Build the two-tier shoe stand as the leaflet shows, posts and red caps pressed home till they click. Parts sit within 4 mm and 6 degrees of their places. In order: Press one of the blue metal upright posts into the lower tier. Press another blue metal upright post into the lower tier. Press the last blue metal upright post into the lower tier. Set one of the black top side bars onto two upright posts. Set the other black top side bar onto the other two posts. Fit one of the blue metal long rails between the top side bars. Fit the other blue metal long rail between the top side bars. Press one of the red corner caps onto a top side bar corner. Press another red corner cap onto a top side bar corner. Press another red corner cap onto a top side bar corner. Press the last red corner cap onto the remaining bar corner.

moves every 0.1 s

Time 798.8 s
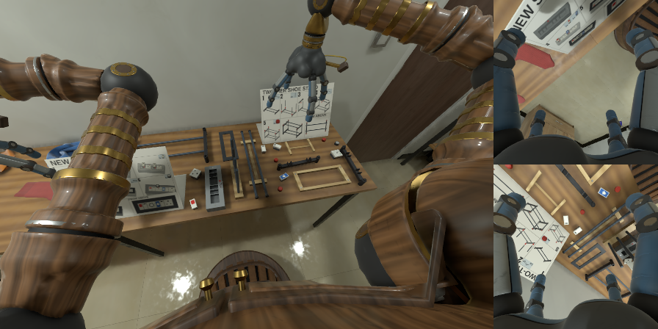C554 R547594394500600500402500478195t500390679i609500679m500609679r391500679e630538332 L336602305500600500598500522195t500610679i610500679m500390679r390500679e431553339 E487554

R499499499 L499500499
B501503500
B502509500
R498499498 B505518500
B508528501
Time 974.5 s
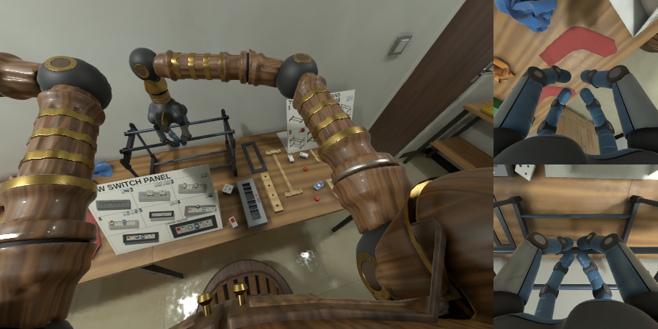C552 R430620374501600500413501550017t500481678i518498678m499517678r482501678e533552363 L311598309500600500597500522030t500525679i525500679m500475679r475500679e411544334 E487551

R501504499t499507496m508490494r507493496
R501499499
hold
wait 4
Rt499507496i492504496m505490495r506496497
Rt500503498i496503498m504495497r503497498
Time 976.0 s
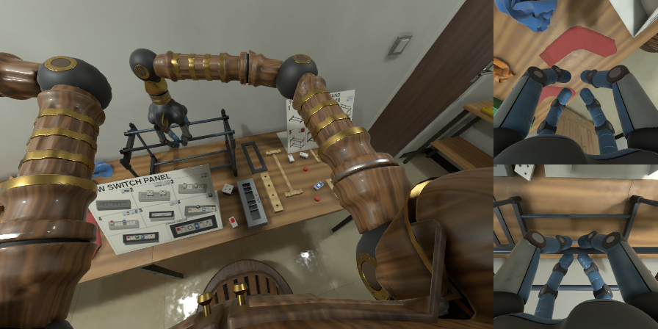C552 R429620374501600500413501550024t500477678i521498678m498521678r479502678e533553363 L311598309500600500597500522030t500525679i525500679m500475679r475500679e410544334 E487551

Rt500493501r493499501
Rt500496501i505501501m501506501
Rm500502501r498499501
R502492499 L496499497
R502481498t500504498i495500498m500495498r505499498 L488499493
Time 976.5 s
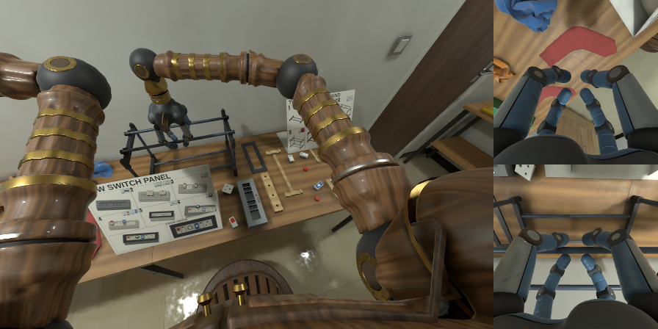C552 R429619374500600500413500550038t500471679i528500679m500528679r472500679e533552363 L310598308500600500597500522030t500525679i525500679m500475679r475500679e409544333 E487551

R511474495500498501500t500503500i497500500m500498500r502500500 L478499488
R525473491500495500500t500501499i498500499m500498499r502500499e522487502 L468499484e467501489
R539478487500493500500t500503499i495500498m500495498r505500498e534488503 L461498480e459498484
R547487484500491500500t500499500i500501500m501500500r499500500e542495503 L456498478e453499480
R551495484500490500500t500502500i497500499m500497499r503500499e546500503 L454498477e453501477
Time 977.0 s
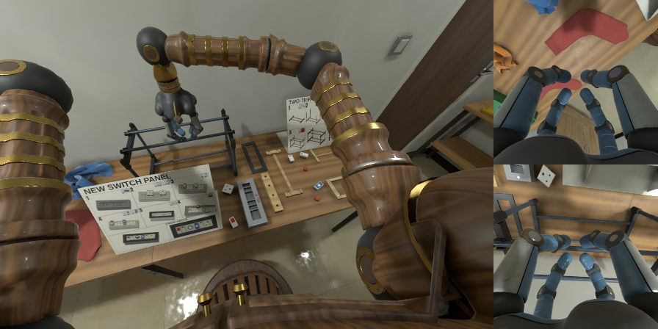C552 R444608369499600501409499541029t500475677i523500677m500523677r477500677e549546364 L291598300501600499597499522030t500525679i525500679m500475679r475500679e390544326 E487551

R552500484499490499500t500504498i494500497m500494497r506500497e546503501 L453499477e453501474
R551503484499490499500t500506497i491500496m500491496r509500496e545506499 L452499478e454502471
R551505484499490499500t500499502i504500503m500503503r496500503e545507497 L452499478e455503468
R552506484499490499500t500497502i504500503m500504503r496500503e546508495 L452499477e455502464
R552507485498490499500t500501500i499500500m500499500r501500500e546510493 L452499477e456502460
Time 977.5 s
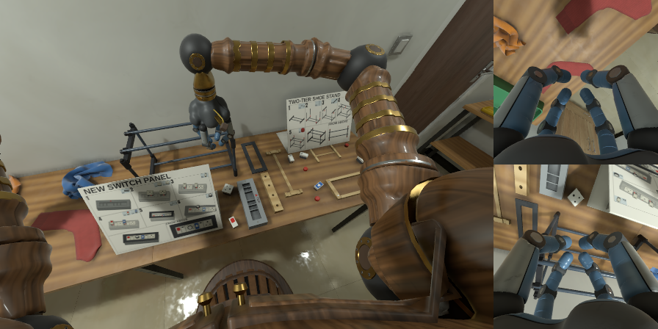C552 R472609361499600501403499522026t500476678i522500678m500522678r478500677e577548363 L264598288502600499597499522030t500525679i525500679m500475679r475500679e364544308 E487551

R552510487498490499500t500499501i503500501m500503501r497500501e546512490 L456498478e460503460
R552513489499490499500r496500502e546513488 L463498482e467503462
R552514490499490499500m500505502e546515485 L472499487e476502469
R551516491499490499500e546516483 L481499491
R551517493499490499500e545516480 L490498495
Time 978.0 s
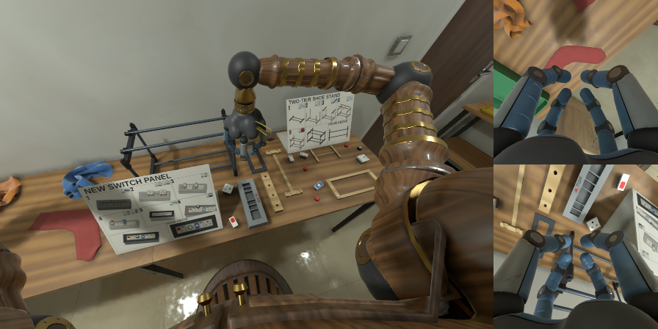C552 R500617355499600501400499503030t500475679i525500678m500525678r475500679e604555355 L245598280501600499597499522030t500525679i525500679m500475679r475500679e347544289 E487551

R551518493499490499500e544517477
R550518493500490499500e544517474
R550517494500490500500e542516470
R550517493500491499500e543517467
R549518493500491499500e539516465
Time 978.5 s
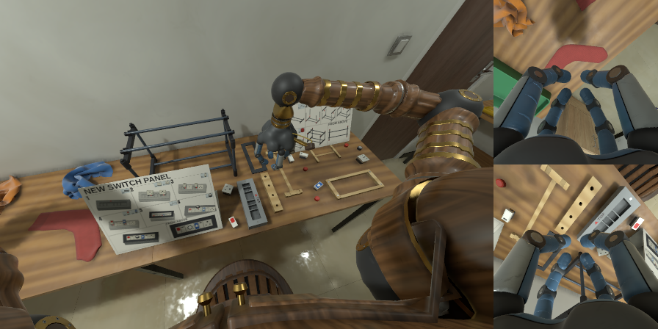C552 R527627352499600500401500484030t500475679i525500678m500525679r475500679e630565338 L243598279500600500597500522030t500525679i525500679m500475679r475500679e346545288 E487551

R549519493500490499500e539515461 Le500503500
R549519493500490499500e538514457 L501499499
R549518494500491499500e535514455
R549519493500491500500e531513452
R549520492500490499500e529511451
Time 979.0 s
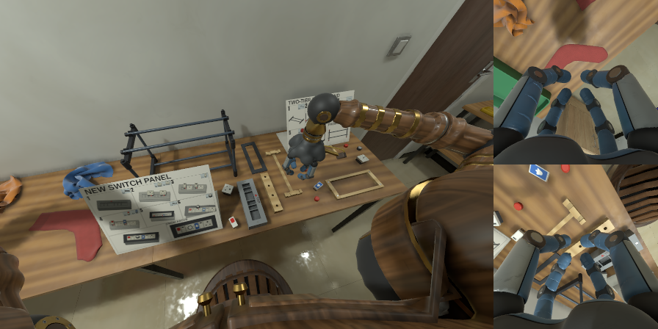C552 R553638348499600500406499466030t500475679i525500678m500525679r475500679e651574311 L243598279500600500597500522030t500525679i525500679m500475679r475500679e345545288 E487551

R549520492500490499500e525509450
R547522490500491499500
R545524488500491499500
R539526487500492500500
R530526488500494500500
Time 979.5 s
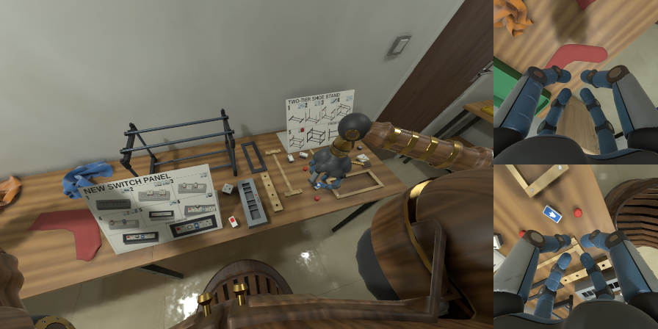C552 R577650343499600500414499450030t500475679i525500678m500525679r475500679e663580282 L243598280500600500597500522030t500525679i525500679m500475679r475500679e345545288 E487551

R520523490500496499500
R512520493
R506516496501499499500
R502511498
R501505498
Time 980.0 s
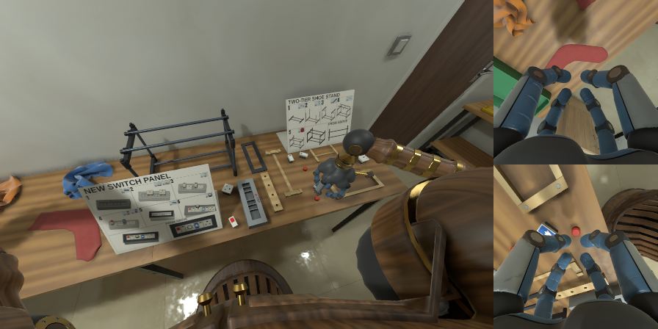C552 R583661340500600500416500446030t500475679i525500678m500525679r475500679e664584274 L243598280500600500597500522030t500525679i525500679m500475679r475500679e345545288 E487551

R501501499500500500500
hold
hold
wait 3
R500501499 L502498499
L503497499
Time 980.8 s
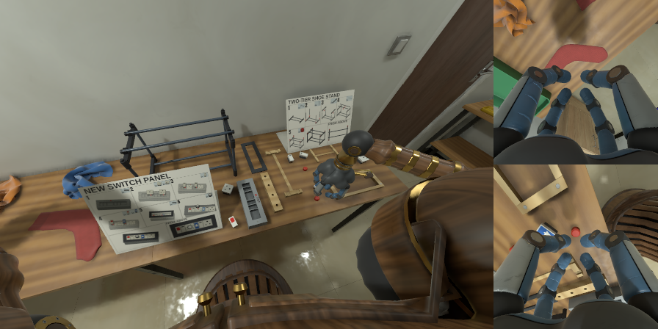C552 R583661340500600500416500446030t500475679i525500678m500525679r475500679e664585274 L243597280500600500597500522030t500525679i525500679m500475679r475500679e345545289 E487551

hold
hold
hold
R501507499
R501515499
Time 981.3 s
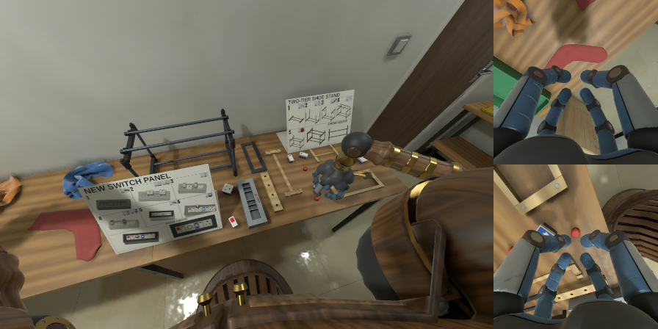C552 R583664340500600500416500446030t500475679i525500678m500525679r475500679e664586274 L244597280500600500597500522030t500525679i525500679m500475679r475500679e346544289 E487551

R501523500 L501499499
R501528500
R500527499
R500521499
R501515499
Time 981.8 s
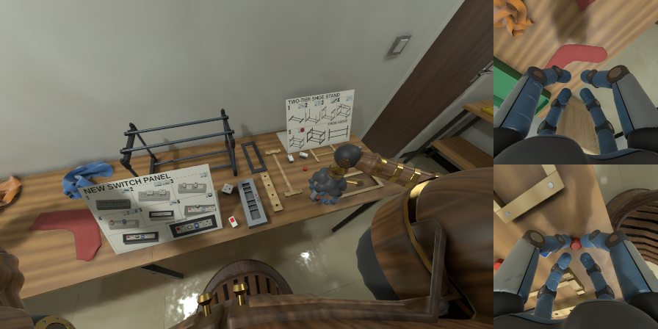C552 R583677340500600500416500446030t500475679i525500678m500525679r475500679e662593273 L243597280500600500597500522030t500525679i525500679m500475679r475500679e345545289 E487551

R501511499
R501507499
R501504499
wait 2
R500500499
hold
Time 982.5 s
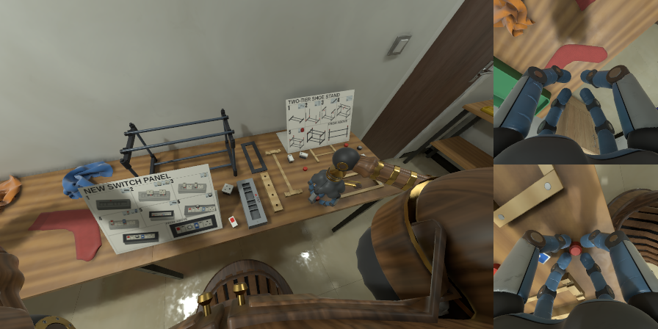C552 R583680340500600500416500446030t500475679i525500678m500525679r475500679e662595273 L243597280500600500597500522030t500525679i525500679m500475679r475500679e345544289 E487551

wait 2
R501500500t500505500i496500500m500496500r505500500
hold
Rt500505500i496500500m500495500r506500500
Rt500505500i495500500m500495500r506500500
Rt500505500m500495500r506500500
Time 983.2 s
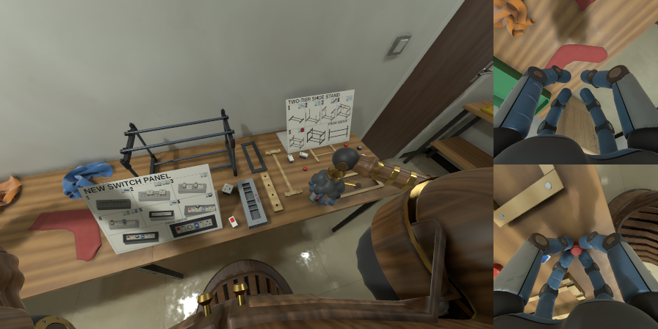C552 R583680340500600500416500446020t500481679i521500679m500521679r481500679e662595273 L243597280500600500597500522030t500525679i525500679m500475679r475500679e345544289 E487551

Rt500501499i499500499m500498499r502500499
Rt500506496i491500495m500490495r510500494
Rt500512492i483500489m500482489r518500488
Rt500515491i478500487m500478487r522500486
Rr521500487
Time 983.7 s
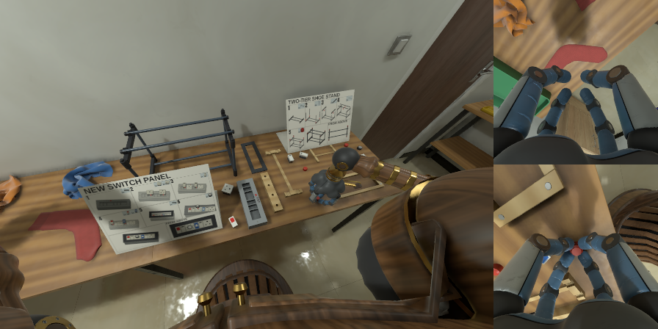C552 R583680340500600500416500446017t500483678i519500678m500519678r483500678e662595273 L243597280500600500597500522030t500525679i525500679m500475679r475500679e345544289 E487551

Ri480500488
hold
hold
R501494499
R500487500
R497479502
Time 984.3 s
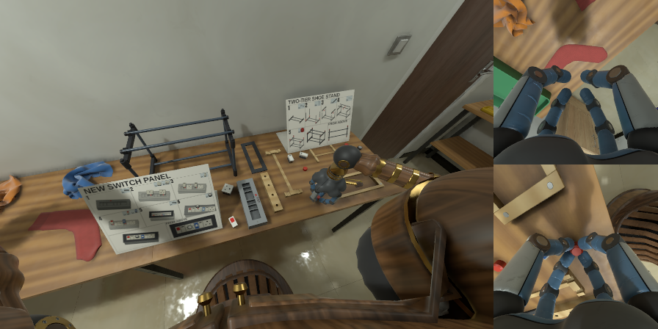C552 R583676340500600500416500446016t500483678i519500678m500519678r483500678e662594273 L243597280500600500597500522030t500525679i525500679m500475679r475500679e345544289 E487551

R493474506
R484471512500499500500
R474469517
R466470517499498500500e487488552
R461472515500497500500
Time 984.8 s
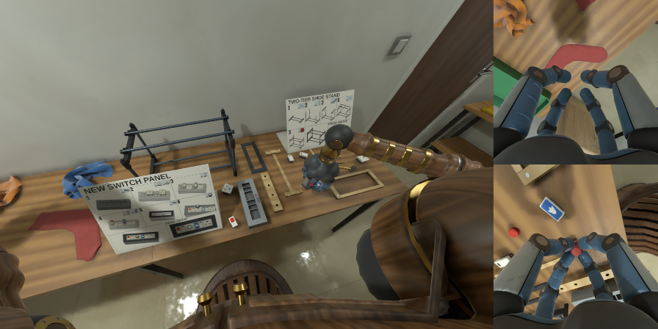C552 R570660348501600500417500444016t500483678i519500678m500519678r483500678e659588290 L243597280500600500597500522030t500525679i525500679m500475679r475500679e345545289 E487551

R458473512
R456474509500498501500
R455474506500497501500
R455475504
R455476503500498500500e468488549
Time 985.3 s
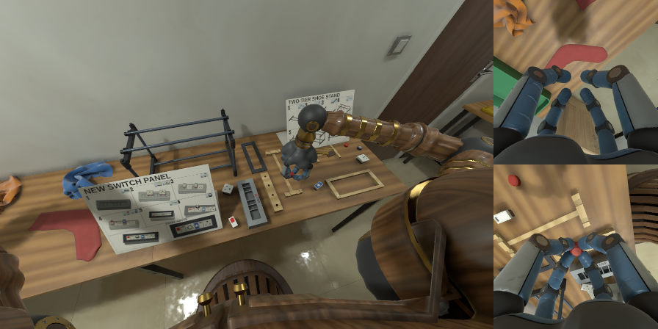C552 R545646352500600501420501441016t500483678i519500678m500519678r483500678e646583318 L244597279500600500597500522030t500525679i525500679m500475679r475500679e346545289 E487551

R455476502499497500500e464486548
R454475502499497501500e463487544
R454475502500497501500e461487541
R455476501i480501488m499479487r520499488e457485539
R455476500500498501500e457485535
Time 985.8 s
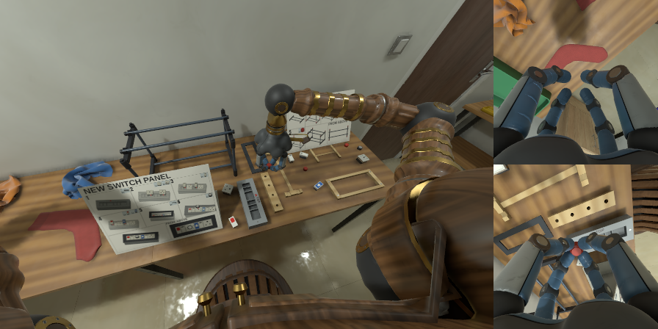C552 R519632353501600500422501437016t500483678i519500678m500519678r483500678e624574342 L244597279500600500597500522030t500525679i525500679m500475679r475500679e346544289 E487551

R455476501500497501500e454486532
R455476501500497501500e454485529 Le499501500
R455477501500498501500e453485526
R454477501500498501500e452485523 Le499502499
R454478502500497501500e450487520
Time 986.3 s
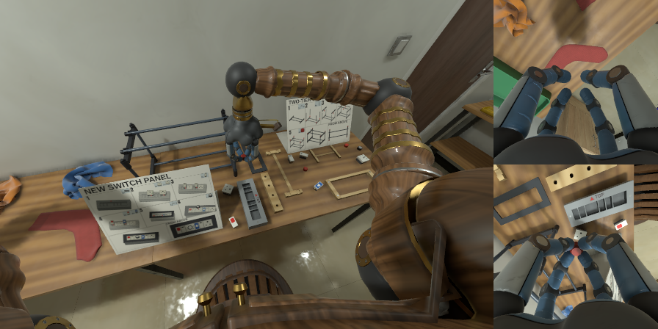C552 R493619354501600500426500433016t500483678i519500678m500519678r483500678e599565358 L244598279500600500597500522030t500525679i525500679m500475679r475500679e346545289 E487551

R453479502500497501500e450487517
R453481501501498501500e451487514
R453482500501498501500e449487511
R452484499500498501500e449490509
R451487497500497501500e447491506
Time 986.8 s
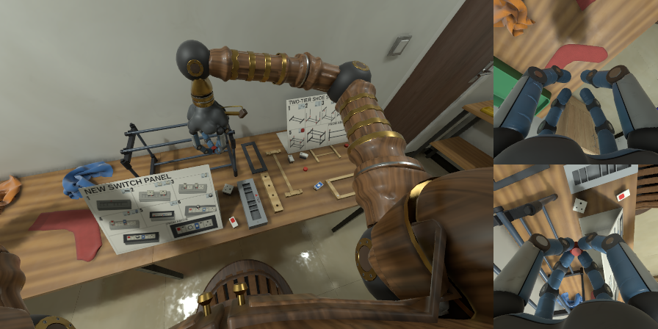C552 R466610355501600499429500430016t500483678i519500678m500519678r483500678e571558365 L244598279500600500597500522030t500525679i525500679m500475679r475500679e347545289 E487551

R450489496501497501500e446491503
R450489495501498501500e447494501
R450490495501498501500e448494498
R451492494501497501500e448493495
R451492494500497501500e450496493
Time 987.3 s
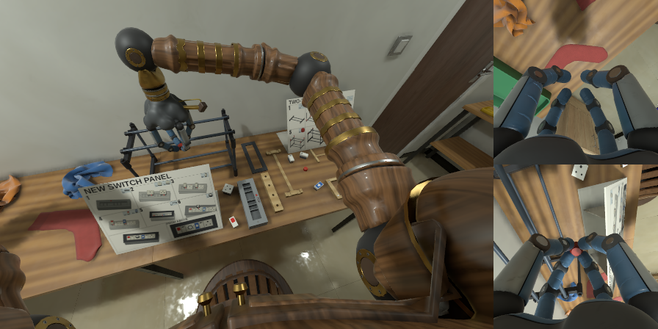C552 R437604353501600499433500426016t500483678i519500678m500519678r483500678e542552365 L244598279500600500597500522030t500525679i525500679m500475679r475500679e347545289 E487551

R450491494500497501500e449496490
R450493494501498501500e449496487
R450494494501498501500e449497484
R450494494501497501500e449497481
R450495494501497502500e450498479
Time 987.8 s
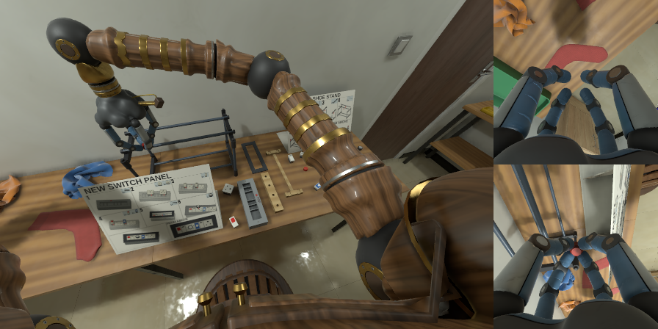C552 R409601350501600499436500423016t500483678i519500678m500519678r483500678e514549357 L244597279500600500597500522030t500525679i525500679m500475679r475500679e347545289 E487551

R450497494502497502500e448498475
R452501495502498501500e450503472
R458507495501498501500e456506473
R467513496501498501500e466508477
R480516498e476509484
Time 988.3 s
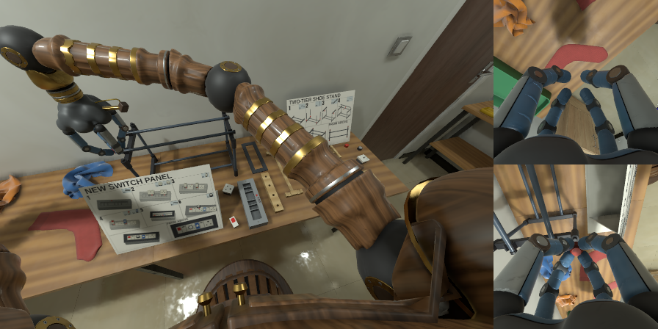C552 R385604347501600499440500420016t500483678i519500678m500519678r483500678e490550344 L245598279500600500597500522030t500525679i525500679m500475679r475500679e348544290 E487551

R491517499e488510492
R498514500
R502509500
hold
R502501499
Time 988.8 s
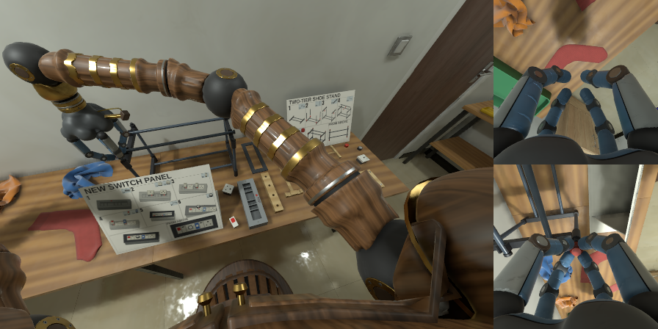C552 R384610348500600500440500420016t500483678i519500678m500519678r483500678e488553342 L245597279500600500597500522030t500525679i525500679m500475679r475500679e348544290 E487551

hold
hold
hold
Ri480500489m500478487r520500488
R502498499
R502498499
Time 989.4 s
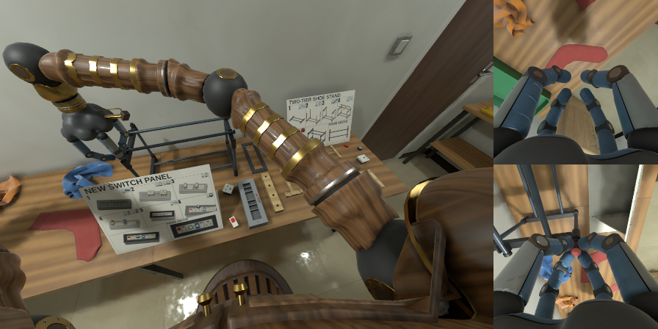C552 R384610348500600500440500420016t500483678i519500678m500519678r483500678e488553343 L245597279500600500597500522030t500525679i525500679m500475679r475500679e348544290 E487551

hold
R502499499
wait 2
R502500499
R502501500
R502502500500500501500
R501504499
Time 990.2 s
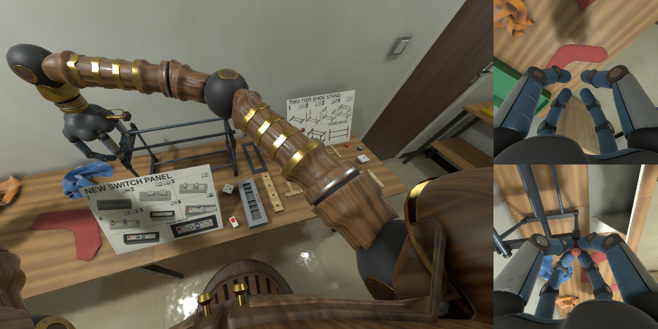C552 R384611348500600500440500420016t500483678i519500678m500519678r483500678e488554343 L245598279500600500597500522030t500525679i525500679m500475679r475500679e348544290 E487551

R501504499
R502504499
R502504499
R502504499
R502504499
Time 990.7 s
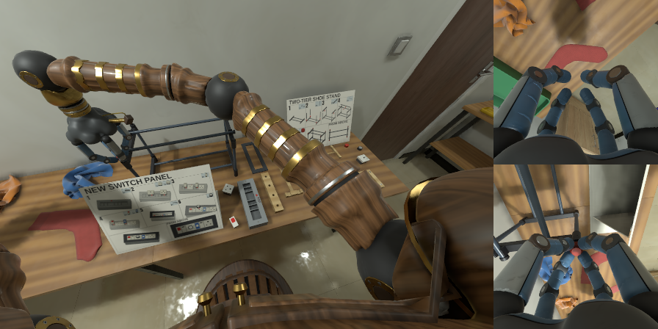C552 R384614348500600500440500420016t500483678i519500678m500519678r483500678e489555344 L245597279500600500597500522030t500525679i525500679m500475679r475500679e348544290 E487551

R502505499
R502505499
R502505499
R502504499
R502504499
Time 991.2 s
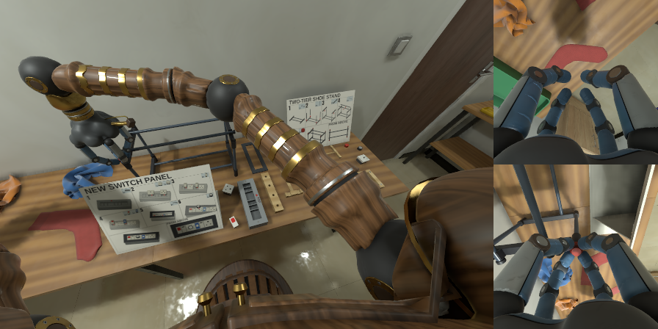C552 R384616348500600500440500420016t500483678i519500678m500519678r483500678e489557344 L245597279500600500597500522030t500525679i525500679m500475679r475500679e348544290 E487551

R501506499
R501507499
R501499499
R502499500
hold
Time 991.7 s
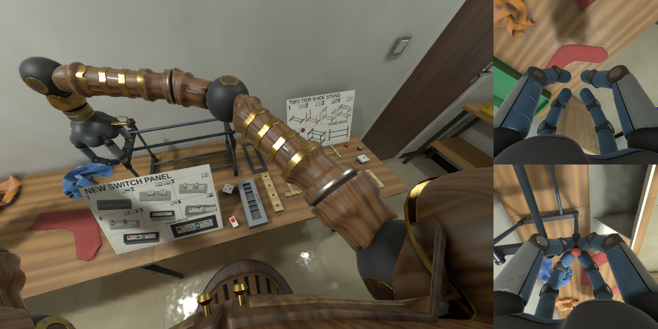C552 R384616348500600500440500420016t500483678i519500678m500519678r483500678e489557344 L245598279500600500597500522030t500525679i525500679m500475679r475500679e348545290 E487551

R502500499
hold
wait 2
R502499499
R502497499
R502496500
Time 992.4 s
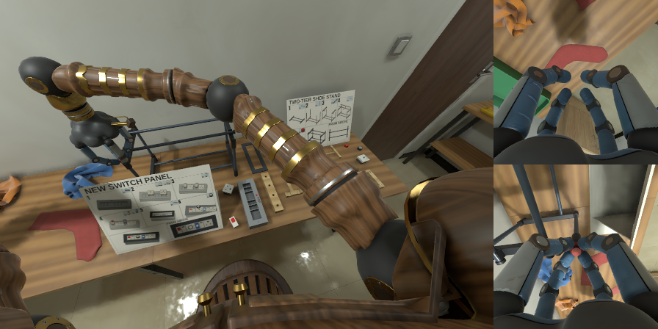C552 R384616348500600500440500420016t500483678i519500678m500519678r483500678e489557344 L245598279500600500597500522030t500525679i525500679m500475679r475500679e348545290 E487551

hold
R502497499
hold
hold
hold
R501500499
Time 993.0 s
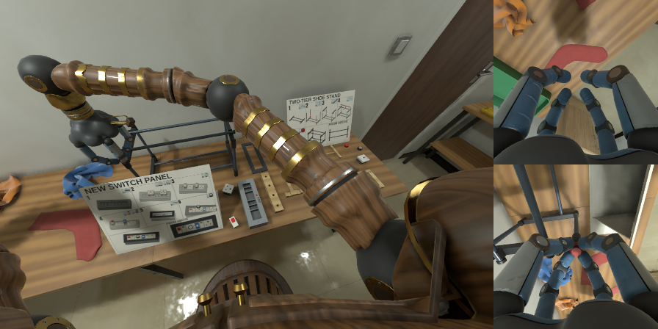C552 R384616348500600500440500420016t500483678i519500678m500519678r483500678e489557344 L245597279500600500597500522030t500525679i525500679m500475679r475500679e348544290 E487551

R501501499t501510495i485500492m499483491r515500492
R502501499t500503498i495500497m500494497r505500497
R502500499t500499500i501500500m500501500r499500500
Rt500499500i501500500m500501500
Rt500499500i502500500m500501500r499500500
Rt500498499m500502499r498500499
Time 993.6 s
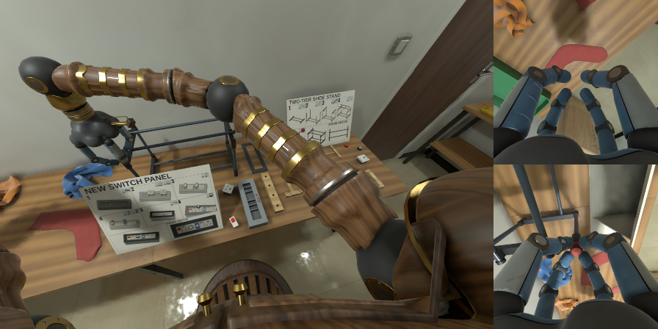C552 R384616348500600500440500420021t500480679i522500678m500521679r480500679e489558344 L245597279500600500597500522030t500525679i525500679m500475679r475500679e348544290 E487551

Rt500496499i504500499m500504499r496500499
Ri503500500
Ri502500500r496500500
Rt500498501i501500501m500501501r497500501
R501497499
R502487499
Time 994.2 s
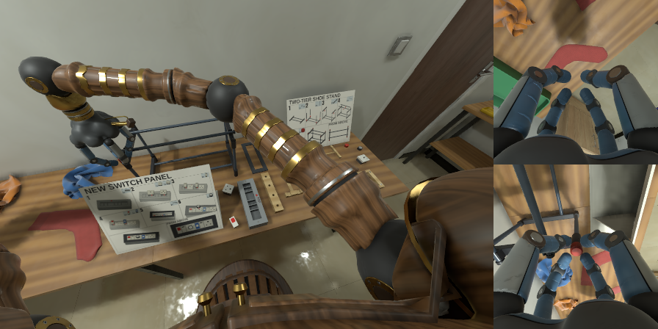C552 R384616348500600500440500420030t500476678i525500679m500525679r475500678e489557344 L245597279500600500597500522030t500525679i525500679m500475679r475500679e348544290 E487551

R506477499
R520473500500499500500
R535476502e525487516
R547483505499499500500
R553491506499498500500
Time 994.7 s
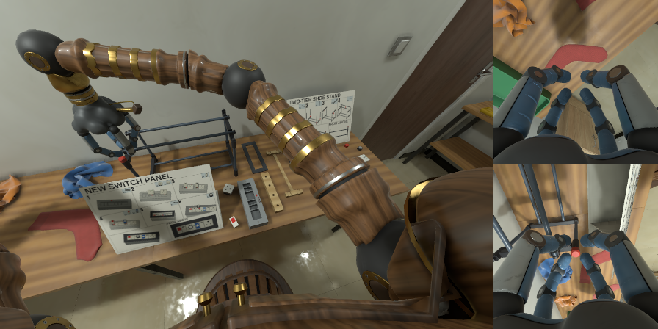C552 R397604349499600501441500420030t500475679i525500679m500525679r475500679e501551351 L245597279500600500597500522030t500525679i525500679m500475679r475500679e348544290 E487551

R556498505e545503523
R555501504499498499500e546503520
R555502504e545505517
R555503504499498499500e547508515
R556504505e546507512
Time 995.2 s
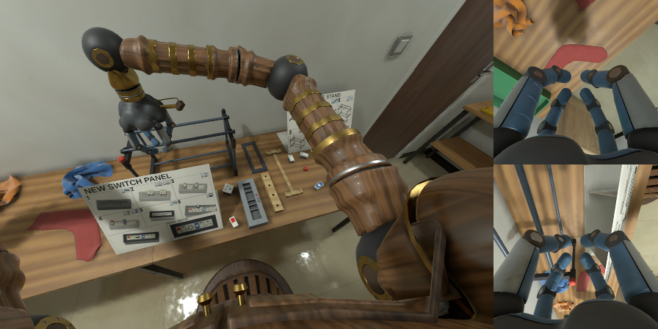C552 R426605352499600501443500418030t500475679i525500679m500525679r475500679e530553363 L244597279500600500597500522030t500525679i525500679m500475679r475500679e347544289 E487551

R556504506499498499500e548508510
R555505505499498499500e549497506
R555505505e551487502
R555505505499499499500e551494500
R555505505499498499500e551505499
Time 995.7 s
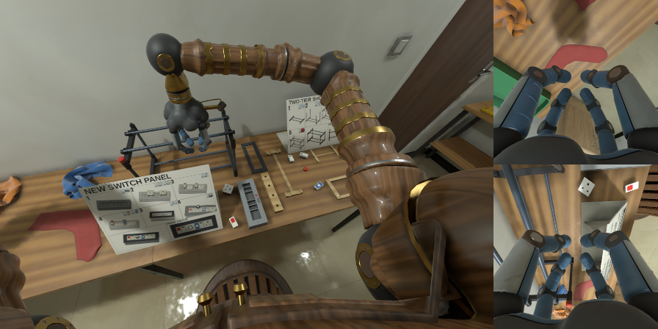C552 R456608355499600501446500416030t500475679i525500679m500525679r475500679e560552365 L244598279500600500597500522030t500525679i525500679m500475679r475500679e347545289 E487551

R556507505499498499500e550507496
R556507506499498499500
R555507507
R554507507500499499500e549509488
R554509507500498499500e549508485
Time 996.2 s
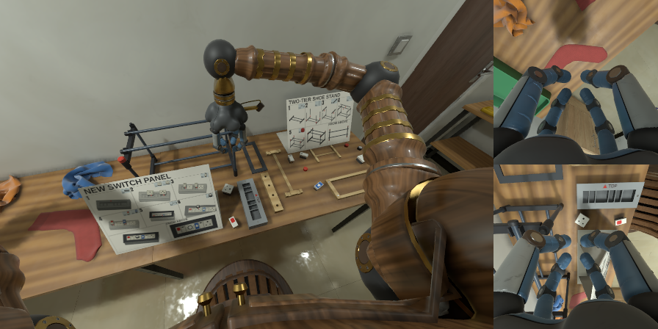C552 R485611359499600500448500414030t500475679i525500679m500525679r475500679e589556361 L244597279500600500597500522030t500525679i525500679m500475679r475500679e346545289 E487551

R553510509e548511483
R552512511499499499500e546513481
R551515513
R550517514500499499500
R549518515e538515476 Le499501500
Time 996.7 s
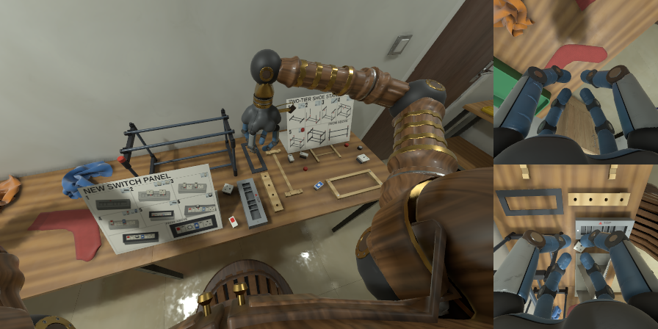C552 R513619366499600500450499413030t500475679i525500679m500525679r475500679e616564349 L244597279500600500597500522030t500525679i525500679m500475679r475500679e346545288 E487551

R549520514500499499500e537513475
R549520513e534514473 Le499502500
R549521513501499500500e533515471
R548521513
R548522513
